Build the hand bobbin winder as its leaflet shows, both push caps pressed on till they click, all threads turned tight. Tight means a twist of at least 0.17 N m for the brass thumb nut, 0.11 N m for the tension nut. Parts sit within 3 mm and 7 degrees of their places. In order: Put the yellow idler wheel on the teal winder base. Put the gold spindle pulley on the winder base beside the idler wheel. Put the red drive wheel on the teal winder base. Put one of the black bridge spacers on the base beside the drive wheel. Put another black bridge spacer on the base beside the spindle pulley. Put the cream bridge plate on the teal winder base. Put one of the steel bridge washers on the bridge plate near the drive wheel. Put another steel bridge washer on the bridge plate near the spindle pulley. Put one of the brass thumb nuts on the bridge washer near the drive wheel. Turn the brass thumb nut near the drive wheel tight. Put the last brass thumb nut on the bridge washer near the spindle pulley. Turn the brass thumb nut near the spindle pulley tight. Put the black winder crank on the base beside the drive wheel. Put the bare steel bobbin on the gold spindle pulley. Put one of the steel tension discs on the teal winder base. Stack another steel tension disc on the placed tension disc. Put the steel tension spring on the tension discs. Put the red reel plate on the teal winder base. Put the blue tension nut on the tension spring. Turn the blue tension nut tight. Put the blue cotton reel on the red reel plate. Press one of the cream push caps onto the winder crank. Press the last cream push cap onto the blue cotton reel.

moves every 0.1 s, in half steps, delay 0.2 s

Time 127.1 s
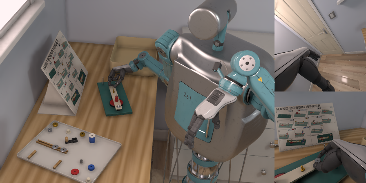C533 R478783697462569438415499552010t516530624i515564625m506545562e554744655 L553670461500600500576500565096t515512623i521394624m504394625e623667452

hold
hold
R496490493
R491474480502498499500
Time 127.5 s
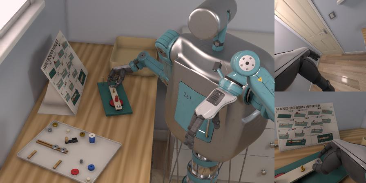C533 R478783697462569438415499552017t516525624i515568625m506545562e554744655 L553670461500600500576500565096t515512623i521394624m504394625e623667452

R480462456505494497500t499501500m500499504
R465458430507490496500i500501500m500499506
R456456413509490495500m500501507e504516466
R453458405510490494500m500500503
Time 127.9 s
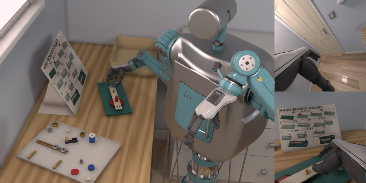C533 R476779692464570439414500551017t516524624i515568625m506545563e556745653 L553670461500600500576500565096t515512623i521394624m504394625e623667452

R451462401510488494500m500498504
R451470399509488495500t500499500m500498504
R451480401509488495500i500501500
R450490402511488496500m500500502e471516473
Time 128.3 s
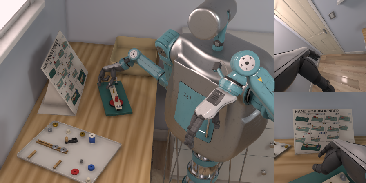C533 R465770670472577442410500543016t515525624i515569625m507543570e556749645 L553670461500600500576500565096t515512623i521394624m504394625e623667452

R449496414514486497500m500501502e464514477
R451498433517484497500
R453498448521480497500
R453498453526478497500
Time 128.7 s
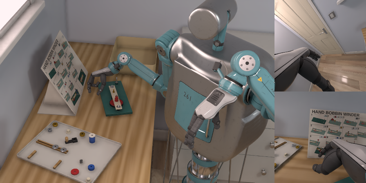C533 R456768653479582446407499536017t515524624i515570625m507543573e551751641 L553670461500600500576500565096t515512623i521394624m504394625e623667452

R452498456529476498500
R449498458530474500500
R447498459528474500500
R450498459529476498500
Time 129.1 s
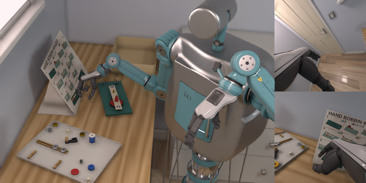C533 R445768642489592462402496518018t515524624i515570625m507543574e539751645 L553670461500600500576500565096t515512623i521394624m504394625e623667452

R450498459529476498500
R449498458530474500500
R449500458530474500500
R451502458529476498500
